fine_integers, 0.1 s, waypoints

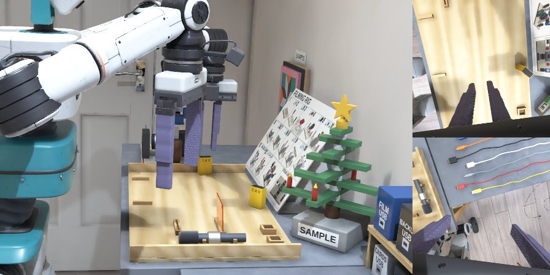R 330 -389 252, 0 0 -100, -42 -91 0, 128. L 453 84 172, -1 1 -100, 100 -2 -1, 25. Base. Camera 219 -1315 535, 16 96 -24, 99 -15 5
32956,-38897,25246,30652,-6783,-6,12800,45350,8366,17177,-22328,-21907,-9,2476,0,0,0

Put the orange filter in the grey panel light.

32954,-38898,25254,30686,-6764,87,12800,46388,-358,14879,-22600,-21831,23,2476,-1,-4,2
